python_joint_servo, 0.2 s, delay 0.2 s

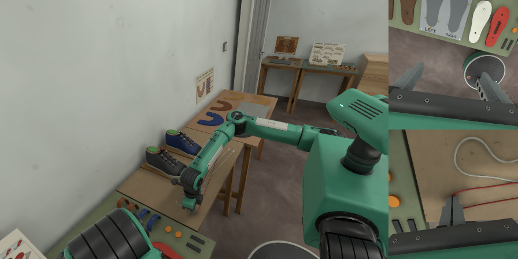R joints 93 3 -104 83 95 -76 76, 560 102 19, 0 1 -100, 6 -100 -1, 1. L joints 165 70 -139 95 113 -112 19, 456 533 367, 0 0 -100, 0 -100 0, 110. Torso joints 535. Base. Camera 314 599 817, 35 -76 -54, -91 -41 -2
right.servo_j([1.624, 0.055, -1.811, 1.455, 1.654, -1.333, 1.322])
right.gripper.move(0.001)
left.servo_j([2.880, 1.226, -2.428, 1.652, 1.966, -1.951, 0.326])
left.gripper.move(0.110)
torso.move(0.535)
base.move(0.000, 0.000, 0.000)

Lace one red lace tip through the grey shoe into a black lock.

right.servo_j([1.625, 0.056, -1.811, 1.457, 1.653, -1.331, 1.323])
right.gripper.move(0.000)
